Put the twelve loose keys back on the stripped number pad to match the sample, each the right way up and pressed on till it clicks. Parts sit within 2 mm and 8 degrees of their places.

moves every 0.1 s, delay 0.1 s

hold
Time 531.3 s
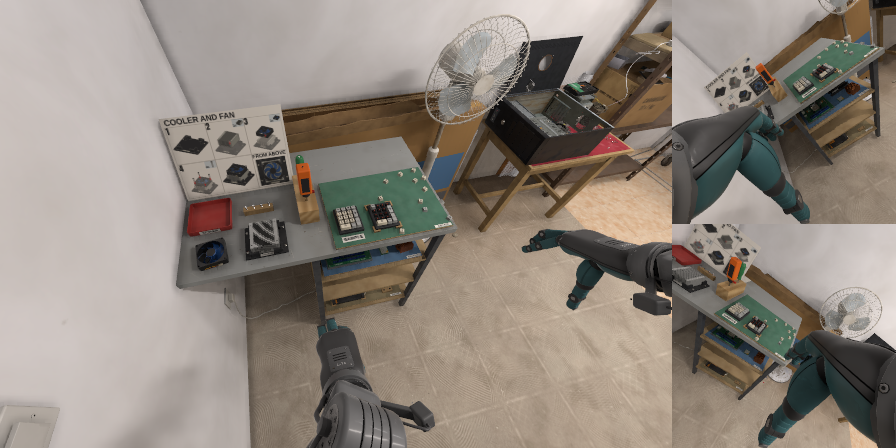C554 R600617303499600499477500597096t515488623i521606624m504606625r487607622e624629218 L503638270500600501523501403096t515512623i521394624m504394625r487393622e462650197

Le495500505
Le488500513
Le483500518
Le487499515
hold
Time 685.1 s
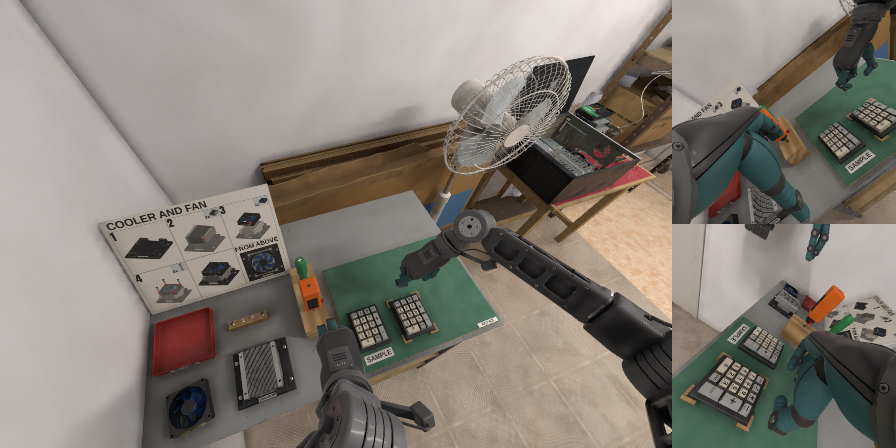C554 R552666328500600500405500470025t516519607i516575608m506544574r490540566e625606267 L505635276500600501523501403096t515512623i521394624m504394625r487393622e458648209

hold
hold
hold
hold
hold
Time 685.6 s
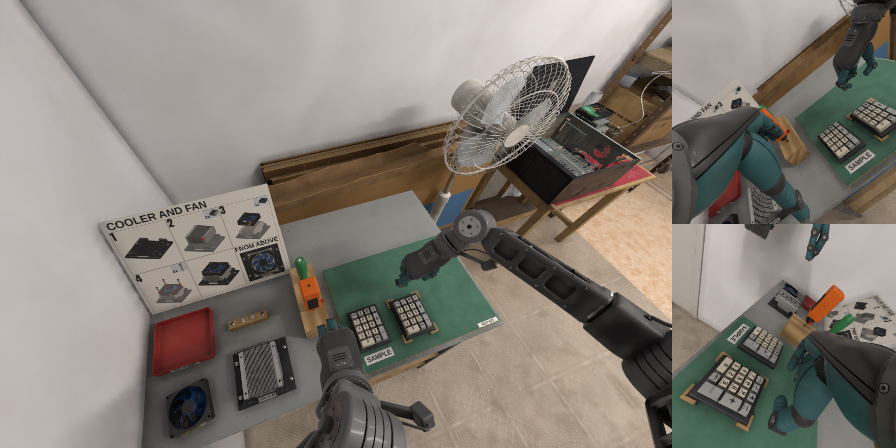C554 R552666328500600501405500470025t516519607i516575608m506544574r490540566e625606267 L505635276500600501523501403096t515512623i521394624m504394625r487393622e458648209

hold
hold
hold
hold
hold
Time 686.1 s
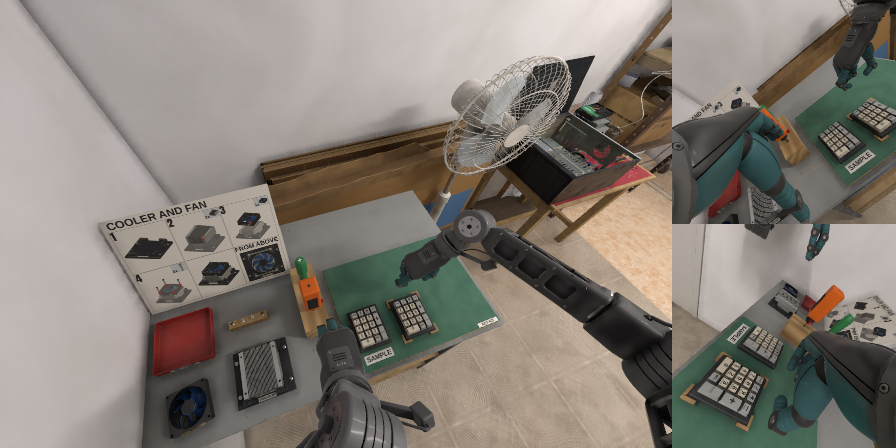C554 R552666328500600501405500470025t516519607i516575608m506544574r490540566e625606267 L505635276500600501523501403096t515512623i521394624m504394625r487393622e458648209

done
